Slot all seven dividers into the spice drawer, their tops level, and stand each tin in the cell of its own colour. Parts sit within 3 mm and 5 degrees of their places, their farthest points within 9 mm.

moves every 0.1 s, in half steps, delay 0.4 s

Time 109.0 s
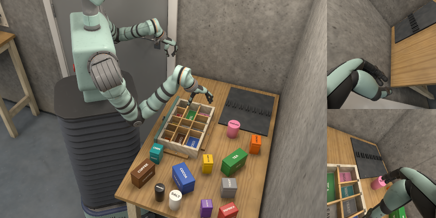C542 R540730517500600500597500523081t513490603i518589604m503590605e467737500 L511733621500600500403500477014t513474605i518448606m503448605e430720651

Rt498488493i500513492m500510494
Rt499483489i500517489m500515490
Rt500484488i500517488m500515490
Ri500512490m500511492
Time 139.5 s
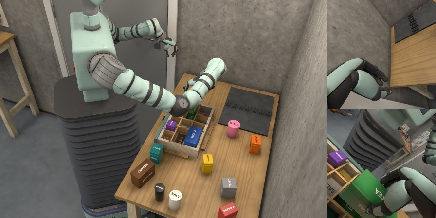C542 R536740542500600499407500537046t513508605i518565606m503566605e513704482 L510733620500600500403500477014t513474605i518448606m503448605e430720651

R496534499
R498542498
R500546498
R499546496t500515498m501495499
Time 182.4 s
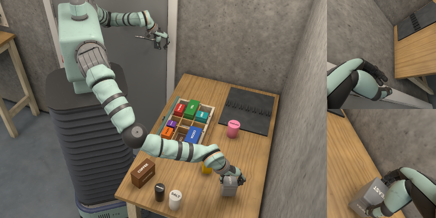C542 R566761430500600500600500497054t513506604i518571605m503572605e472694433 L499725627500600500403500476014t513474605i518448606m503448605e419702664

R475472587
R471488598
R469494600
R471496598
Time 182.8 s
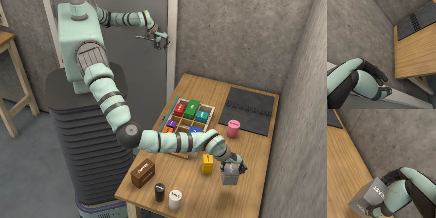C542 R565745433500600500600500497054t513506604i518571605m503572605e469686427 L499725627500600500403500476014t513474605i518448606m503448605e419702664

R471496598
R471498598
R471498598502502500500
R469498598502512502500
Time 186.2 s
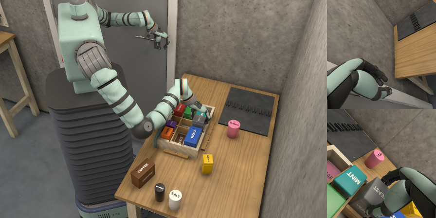C542 R542757515500600500593500463054t513506604i518571605m503572605e477715462 L499725627500600500403500476014t513474605i518448606m503448605e419702664

hold
hold
R498500498
R498502498t500510500i499494500m501497500
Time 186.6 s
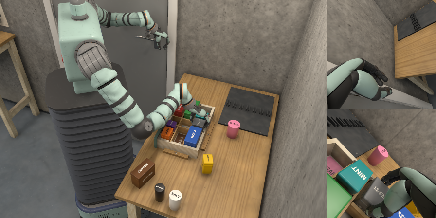C542 R542762515500600500593500463054t513506604i518571605m503572605e477715462 L499725627500600500403500476014t513474605i518448606m503448605e419702664

Rt500503500i500498500m500499500
Rt500499500i500501500m500501500
Rt500499500i500501500m500501500
R498492500t500498500i500502500m500502500
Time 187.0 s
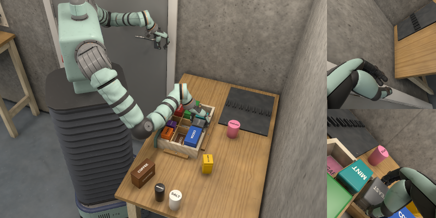C542 R542762515500600500593500463054t513506604i518571605m503572605e477715462 L499725627500600500403500476014t513474605i518448606m503448605e419702664

R498474498t500498500i500502500m500503500
R499458494t500495500i500506500m500506500
R502454471t500496500m500505500
R504458447t500501500i499500500m500499500
R506474422t500507500i500495500m500496500e490470439
R507488406500498502500t500502500i500499500m500498500
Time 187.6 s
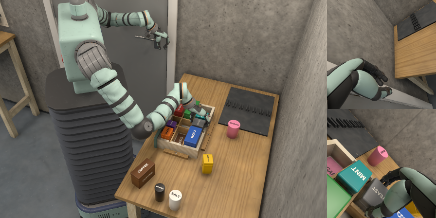C542 R542760515500600500593500463059t513503604i518574605m504574605e477715462 L499725627500600500403500476014t513474605i518448606m503448605e419702664

R509494401500490502500t500502500i500499500m500499500
R509498401500480500500i500499500m500499500
R509498401500472498500t500501500
R509498403500468498500i500499500
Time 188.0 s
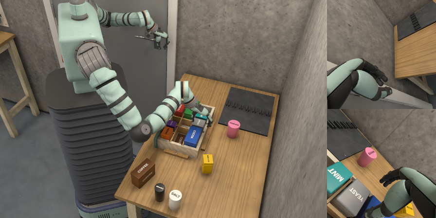C542 R543752504500600500593500463062t513502604i518576605m504576605e475711453 L499725627500600500403500476014t513474605i518448606m503448605e419701664

R507500404500468500500
R506506410500470500500
R506514434500480498500
R504518461500490498500
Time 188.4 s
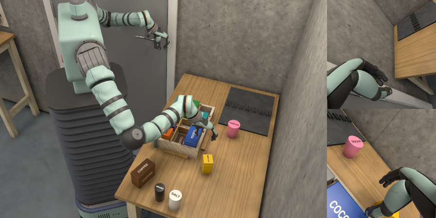C542 R545752485499600500596501473059t513504605i518575605m504575605e469700435 L499725627500600500403500476014t513474605i518448606m503448605e419701664

R501512484
hold
hold
R496496501
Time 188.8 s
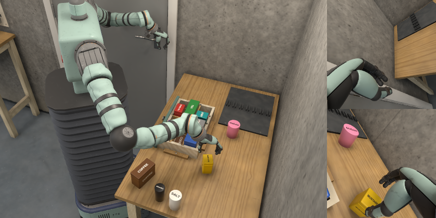C542 R547754463500600500600500497058t513504604i518574605m504574605e464689425 L499725627500600500403500476014t513474605i518448606m503448605e419701664

hold
hold
hold
R498496502
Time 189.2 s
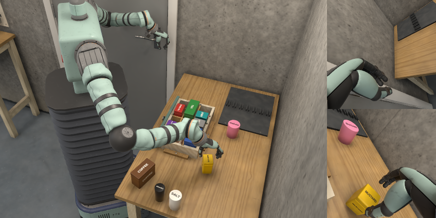C542 R548756461500600500600500499058t513504604i518574605m504574605e463689425 L499725627500600500403500476014t513474605i518448606m503448605e419701664

hold
hold
hold
R498514502
R498530502500502500500t500503500i500498500m500497500
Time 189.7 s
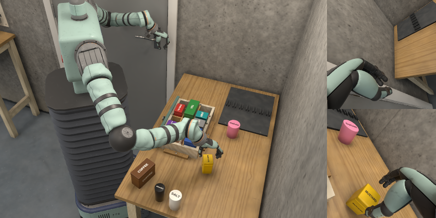C542 R547756461500600500600500499058t513504604i518574605m504574605e463689425 L499725627500600500403500476014t513474605i518448606m503448605e419701664

R498532500t500505500i500496500m500495500
R498528500i500496500m500495500
R498516502t500504500i500496500m500496500
Rt500504500m500499500
Rt500501500m500499500
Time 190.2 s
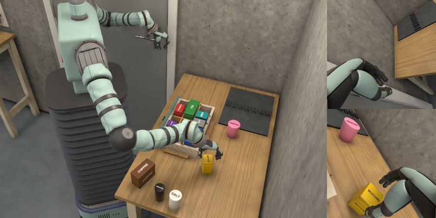C542 R548760461500600500600500498057t513505604i518574605m504574605e463691426 L499725627500600500403500476014t513474605i518448606m503448605e419701664

Rt500503500i500498500m500499500
Rt500507500i500495500m500496500
R498498500t500504500m500495500
Rt500504500i500495500m500495500
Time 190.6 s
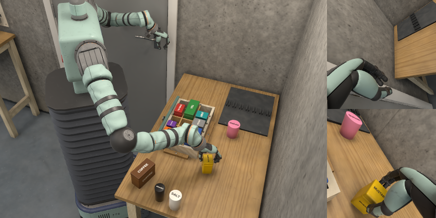C542 R548764461500600500600500498046t513510605i518569605m504569605e463694428 L499725627500600500403500476014t513474605i518448606m503448605e419701664

Rt500499500i500499500m499500500
Rt500506499i500497499m500500499
Rt501512498i500494499m500498499
Rt501516497i500492498m500496499
R498496500t501514498i500492499
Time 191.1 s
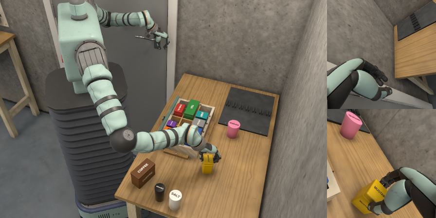C542 R548764461500600500600500498040t513513605i518566606m504566605e463694428 L499725627500600500403500476014t513474605i518448606m503448605e419701664

Ri500491499m500495500
Rm500495499
Ri499490499
hold
R498494500
R498476500e505480491
R498454500
